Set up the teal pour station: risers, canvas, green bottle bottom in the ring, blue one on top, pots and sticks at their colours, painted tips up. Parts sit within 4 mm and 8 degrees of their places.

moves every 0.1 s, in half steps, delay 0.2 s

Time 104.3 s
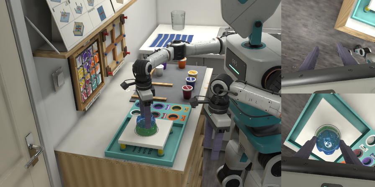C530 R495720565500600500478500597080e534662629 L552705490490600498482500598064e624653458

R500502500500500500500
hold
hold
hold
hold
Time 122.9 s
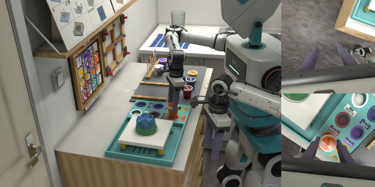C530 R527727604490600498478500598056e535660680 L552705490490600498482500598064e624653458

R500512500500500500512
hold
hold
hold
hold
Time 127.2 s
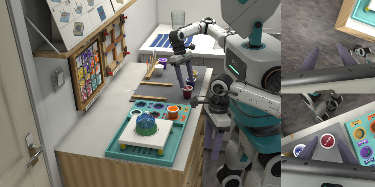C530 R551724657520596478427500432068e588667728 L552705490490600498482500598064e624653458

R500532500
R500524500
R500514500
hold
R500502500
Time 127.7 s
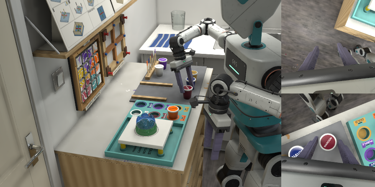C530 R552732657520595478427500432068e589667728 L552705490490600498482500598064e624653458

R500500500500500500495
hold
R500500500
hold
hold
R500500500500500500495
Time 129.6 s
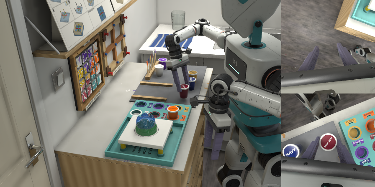C530 R544727650520595478427500432056e579667725 L552705490490599498482500598064e624653458

R423492421
R422496420
R420498422
R422498423
R425500425e443494421
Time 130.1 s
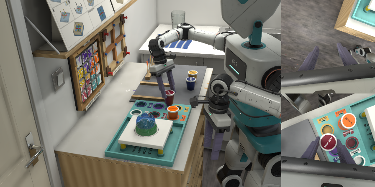C530 R523724628521595479427501432056e552666708 L552705490490599498482500598064e624653458

R432502433e454490426
R450508453e467502443
R469514471e483508466
R484514488
R492508497
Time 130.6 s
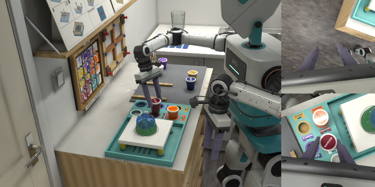C530 R506725611521596479427501432056e538666687 L552705490490600498482500598064e624653458

hold
hold
R502500501
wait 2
R502502501
R502508501
R502520501
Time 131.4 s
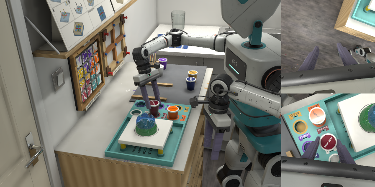C530 R505726610520596478427500432056e537666685 L552705490490600498482500598064e624653458

R502528501
R500522500
R500512500500500500513
hold
hold
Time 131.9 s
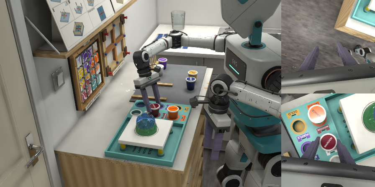C530 R505731611520596478427500432056e537669686 L552705490490600498482500598064e624653458

hold
hold
hold
R500476500
R499452502
R501430516
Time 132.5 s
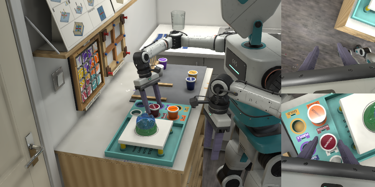C530 R505732611520596478427500432069e537669686 L552705490490600498482500598064e624653458

R503422537502500501500e511458520
R508450579505500503500
R511486616507500505500
R513506634507500505500
R514508637508500506500
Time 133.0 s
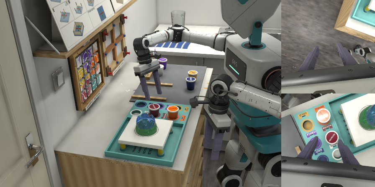C530 R506716620518596480427500432069e540662692 L552705490490600498482500598064e624653458

R513508634508500506500e569500573
R513508634508498506500
R510508635508498506500
R513508634508500506500
R513508634508500506500
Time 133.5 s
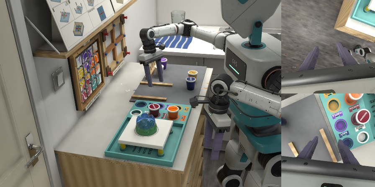C530 R510718656512598486427499432069e559663713 L552705490490599498482500598064e624653458

R513506634508500506500
R510506635508500506500
R510508635508500506500
R513508634508500506500
R513506631510500507500
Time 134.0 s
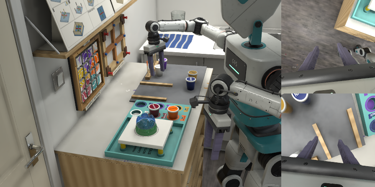C530 R513720694507599492427499432069e578666725 L552705490490600498482500598064e624653458

R510508617508500506500
R507510598507500505500
R506514568505500503500
R503516541
R501514520503500502500
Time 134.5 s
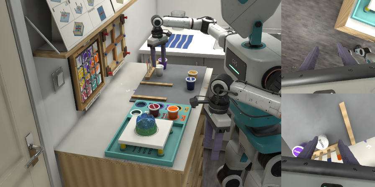C530 R516722727501600498427500432069e590666728 L552705490490599498482500598064e624653458

R500508507
hold
hold
R498512499
R496526499
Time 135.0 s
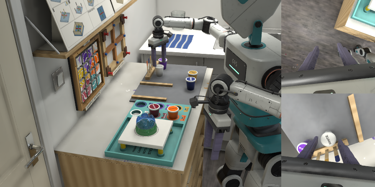C530 R517725733500600500427500432069e591666729 L552705490490600498482500598064e624653458

R496532499
R498528499
R500520500
R500512500500500500495
R500506500
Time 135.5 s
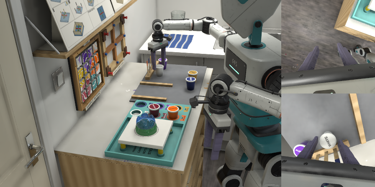C530 R516731732500600500427500432069e591667729 L552705490490600498482500598064e624653458

hold
hold
R500500500500500500495
hold
R500500500500500500495
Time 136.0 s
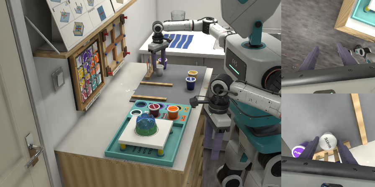C530 R516733732500600500427500432064e591667729 L552705490490600498482500598064e624653458

hold
R500500500500500500495
hold
R500496497
R496482488
R491464471
R481460440
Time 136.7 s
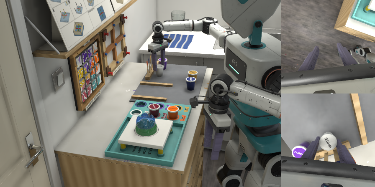C530 R516733732500600500427500432056e591667729 L552705490490600498482500598064e624653458

R473466413
R469480395
R466492388e448494483 Le499500502
R466498388
R466496388
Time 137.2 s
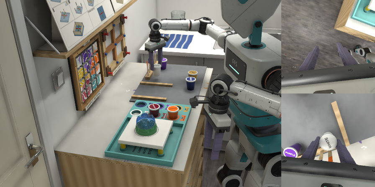C530 R511724714500600501427500432056e584667727 L552705490490600498482500598064e624653458

R467500387
R465500387
R466500388
R466498388e432488450
R466498388
